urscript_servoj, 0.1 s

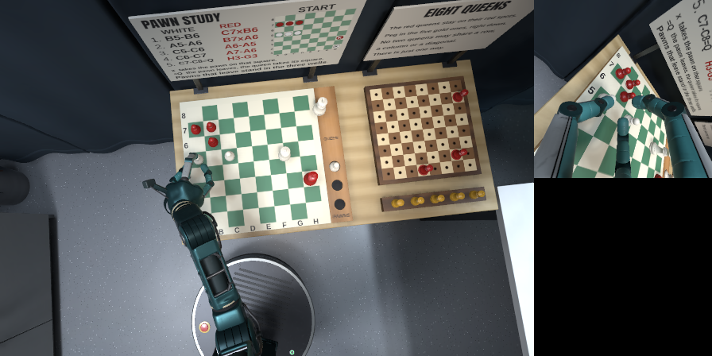R joints -35 8 101 19 -68 68, 515 281 75, 81 13 -58, 42 -81 41, 32, tips 0 -24 152, 21 12 152, -21 12 152. Torso joints 701. Base. Camera 419 56 1015, 12 3 -99, 26 -96 0
servoj([-0.6099, 0.1354, 1.7654, 0.3380, -1.1852, 1.1921])
rq_move(200)
set_thumb([0.000, -0.024, 0.152])
set_index([0.021, 0.012, 0.152])
set_middle([-0.021, 0.012, 0.152])
set_torso([0.701])
set_base([0.000, 0.000, 0.0000])

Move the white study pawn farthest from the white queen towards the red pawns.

servoj([-0.6106, 0.1213, 1.7571, 0.3670, -1.1839, 1.1511])
rq_move(199)
set_index([0.022, 0.012, 0.152])
